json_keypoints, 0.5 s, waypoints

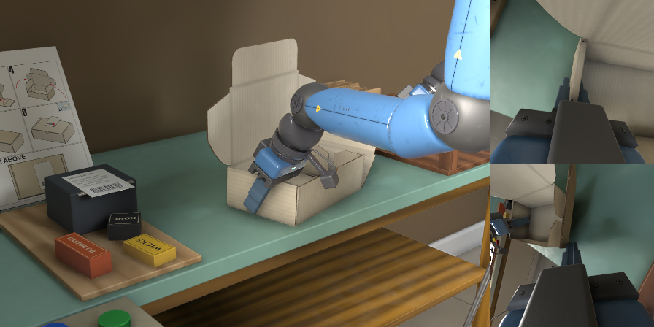R 458 -208 85, 46 57 -68, 35 -82 -45, 0. L 530 111 24, 50 4 -86, 5 -100 -2, 13. Base. Camera -181 964 466, 62 -72 -32, -76 -65 0
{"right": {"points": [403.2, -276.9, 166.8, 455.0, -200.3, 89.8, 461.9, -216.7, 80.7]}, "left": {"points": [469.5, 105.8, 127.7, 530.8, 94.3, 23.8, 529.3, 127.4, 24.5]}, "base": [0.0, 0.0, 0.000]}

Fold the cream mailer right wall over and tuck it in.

{"right": {"points": [449.2, -259.5, 190.8, 473.5, -170.0, 114.0, 478.7, -184.6, 101.3]}, "left": {"points": [464.3, 103.2, 119.1, 527.7, 97.9, 16.4, 526.8, 125.4, 18.1]}}
